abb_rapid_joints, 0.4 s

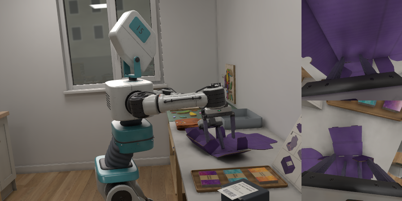R joints 96 32 -95 96 92 -87 -14, 483 -127 93, 5 -1 -100, -98 19 -5, 128. L joints 78 18 -90 82 94 -58 -31, 489 -74 19, 0 -51 -86, 100 0 1, 60. Torso joints 309. Base. Camera -211 -1413 559, 25 95 -17, 96 -26 -7
T_ROB_R: MoveAbsJ [95.7,31.6,-94.6,96.1,91.8,-87.2,-14.4], vmax, fine, tool0;
T_ROB_R: g_MoveTo 128.0;
T_ROB_L: MoveAbsJ [78.1,18.0,-90.0,82.1,94.1,-57.7,-30.5], vmax, fine, tool0;
T_ROB_L: g_MoveTo 59.6;
Set_torso [309.0];
Set_base [0.0,0.0,0.0];

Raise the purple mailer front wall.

T_ROB_R: MoveAbsJ [94.9,29.6,-95.4,90.7,88.3,-85.9,-10.0], vmax, fine, tool0;
T_ROB_L: MoveAbsJ [77.6,17.7,-90.8,82.0,93.3,-57.2,-30.4], vmax, fine, tool0;
T_ROB_L: g_MoveTo 60.1;
Set_torso [307.9];
Set_base [-0.1,0.0,0.0];
